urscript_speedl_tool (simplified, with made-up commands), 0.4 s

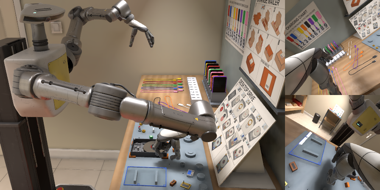R 77 616 861, -5 100 4, -94 -6 33, 13, tips 16 30 122, 18 71 124, 7 47 80, -11 44 71. L -17 327 1559, 0 100 0, -100 0 9, 104, tips 9 10 133, 25 -112 135, 6 -113 135, -11 -113 131. Base. Camera 662, -1 38 92, 100 2 0

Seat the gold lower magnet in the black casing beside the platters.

right: speedl(in_tool([0.161, -0.117, -0.005, 0.00, 0.12, -1.99]), a=5)
right: rq_move(222)
right: set_thumb([0.000, 0.000, 0.000])
right: set_index([0.000, 0.000, 0.000])
right: set_middle([0.000, 0.000, 0.000])
right: set_ring([0.000, 0.000, 0.000])
left: speedl(in_tool([0.000, 0.001, 0.000, 0.00, 0.00, 0.00]), a=5)
left: rq_move(0)
left: set_thumb([0.000, 0.000, 0.000])
left: set_index([0.000, 0.000, 0.000])
left: set_middle([0.000, 0.000, 0.000])
left: set_ring([0.000, 0.000, 0.000])
set_base([0.000, 0.000, 0.000])
